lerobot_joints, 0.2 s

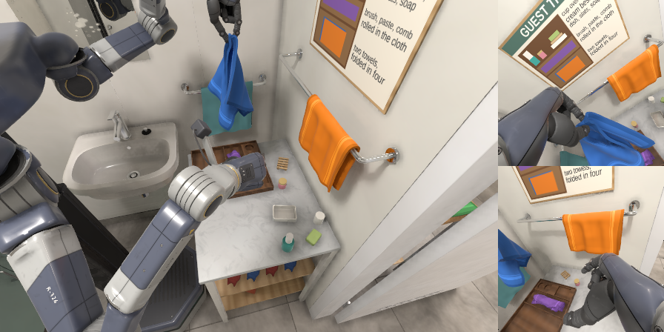R joints 59 62 -59 107 81 -69 47, 500 -130 417, -5 74 -67, 100 6 0, 55, tips 15 -1 125, 15 94 126, 6 44 74, -10 40 66, -21 39 59. L joints 26 109 -45 82 62 -110 45, 532 127 623, 15 1 -99, -99 -1 -15, 0, tips 15 -37 124, 17 -55 125, 7 -45 63, -10 -43 56, -22 -42 51. Torso joints 699. Base. Camera 429 -530 850, 15 66 -74, 97 -23 -1
{"right_j1.pos": 59.1, "right_j2.pos": 61.8, "right_j3.pos": -58.7, "right_j4.pos": 106.5, "right_j5.pos": 81.1, "right_j6.pos": -69.3, "right_j7.pos": 47.4, "right_grip.pos": 57, "right_thumb_x.pos": 14.9, "right_thumb_y.pos": -1.1, "right_thumb_z.pos": 124.6, "right_index_x.pos": 15.0, "right_index_y.pos": 93.9, "right_index_z.pos": 125.8, "right_middle_x.pos": 6.4, "right_middle_y.pos": 43.7, "right_middle_z.pos": 74.4, "right_ring_x.pos": -9.5, "right_ring_y.pos": 39.9, "right_ring_z.pos": 65.6, "right_little_x.pos": -20.9, "right_little_y.pos": 38.9, "right_little_z.pos": 59.3, "left_j1.pos": 26.2, "left_j2.pos": 108.8, "left_j3.pos": -44.7, "left_j4.pos": 81.7, "left_j5.pos": 62.0, "left_j6.pos": -109.9, "left_j7.pos": 44.8, "left_grip.pos": 0, "left_thumb_x.pos": 15.2, "left_thumb_y.pos": -36.7, "left_thumb_z.pos": 124.1, "left_index_x.pos": 16.5, "left_index_y.pos": -55.3, "left_index_z.pos": 124.9, "left_middle_x.pos": 6.5, "left_middle_y.pos": -44.8, "left_middle_z.pos": 62.8, "left_ring_x.pos": -10.0, "left_ring_y.pos": -43.0, "left_ring_z.pos": 55.9, "left_little_x.pos": -22.0, "left_little_y.pos": -42.1, "left_little_z.pos": 51.0, "t1.pos": 699.3, "forward.pos": 0.0, "left.pos": 0.0, "turn_left.pos": 0.0}

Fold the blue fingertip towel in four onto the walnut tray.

{"right_j1.pos": 58.9, "right_j2.pos": 60.7, "right_j3.pos": -59.0, "right_j4.pos": 108.5, "right_j5.pos": 78.2, "right_j6.pos": -67.4, "right_j7.pos": 52.2, "right_grip.pos": 57, "right_thumb_x.pos": 14.9, "right_thumb_y.pos": -1.0, "right_thumb_z.pos": 124.6, "right_index_x.pos": 15.0, "right_index_y.pos": 94.1, "right_index_z.pos": 125.8, "right_middle_x.pos": 6.3, "right_middle_y.pos": 43.8, "right_middle_z.pos": 73.8, "right_ring_x.pos": -9.6, "right_ring_y.pos": 39.9, "right_ring_z.pos": 65.7, "right_little_x.pos": -21.5, "right_little_y.pos": 38.8, "right_little_z.pos": 58.9, "left_j1.pos": 27.2, "left_j2.pos": 108.7, "left_j3.pos": -46.8, "left_j4.pos": 83.2, "left_j5.pos": 63.8, "left_j6.pos": -108.5, "left_j7.pos": 46.7, "left_grip.pos": 0, "left_thumb_x.pos": 16.1, "left_thumb_y.pos": -47.6, "left_thumb_z.pos": 120.6, "left_index_x.pos": 18.1, "left_index_y.pos": -45.4, "left_index_z.pos": 121.2, "left_middle_x.pos": 6.5, "left_middle_y.pos": -44.8, "left_middle_z.pos": 63.4, "left_ring_x.pos": -10.1, "left_ring_y.pos": -43.3, "left_ring_z.pos": 55.8, "left_little_x.pos": -21.7, "left_little_y.pos": -41.6, "left_little_z.pos": 51.2, "t1.pos": 699.8, "forward.pos": 0.0, "left.pos": 0.0, "turn_left.pos": 0.0}
